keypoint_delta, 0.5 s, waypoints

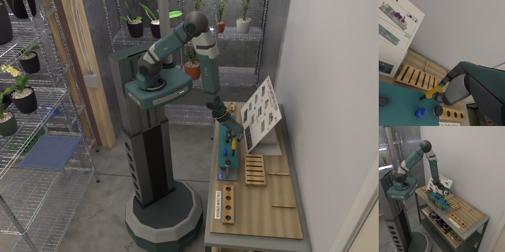R 191 1013 1121, 0 100 0, 89 0 -46, 8, tips 16 30 125, 16 61 126, 6 45 64. Base. Camera 1236, -2 63 77, 100 3 0

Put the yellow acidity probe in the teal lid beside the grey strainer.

R499549500507501497494501504t501508498i501493498m500500500
